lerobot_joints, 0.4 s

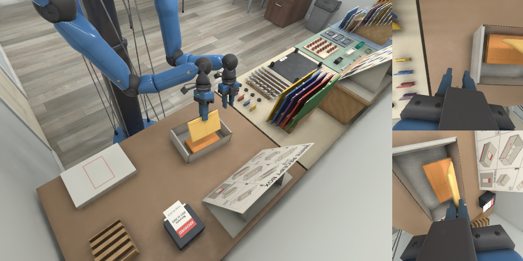R joints -49 21 93 -34 -109 -37, 484 68 188, 42 -32 -85, 84 -21 50, 8. L joints 12 1 114 10 -100 -30, 485 263 132, 28 -11 -95, -36 -93 0, 28. Torso joints 720. Base. Camera 833 -425 914, -36 46 -81, 72 69 7
{"right_j1.pos": -48.8, "right_j2.pos": 21.3, "right_j3.pos": 93.3, "right_j4.pos": -33.8, "right_j5.pos": -108.6, "right_j6.pos": -36.9, "right_grip.pos": 9, "left_j1.pos": 11.8, "left_j2.pos": 1.5, "left_j3.pos": 113.9, "left_j4.pos": 9.8, "left_j5.pos": -100.2, "left_j6.pos": -29.9, "left_grip.pos": 30, "t1.pos": 720.1, "forward.pos": 0.0, "left.pos": 0.0, "turn_left.pos": 0.0}

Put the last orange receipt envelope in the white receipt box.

{"right_j1.pos": -47.2, "right_j2.pos": 21.8, "right_j3.pos": 90.4, "right_j4.pos": -31.9, "right_j5.pos": -106.6, "right_j6.pos": -36.8, "right_grip.pos": 0, "left_j1.pos": 11.8, "left_j2.pos": 1.5, "left_j3.pos": 113.8, "left_j4.pos": 9.8, "left_j5.pos": -100.2, "left_j6.pos": -29.9, "left_grip.pos": 30, "t1.pos": 720.1, "forward.pos": 0.0, "left.pos": 0.1, "turn_left.pos": 0.0}
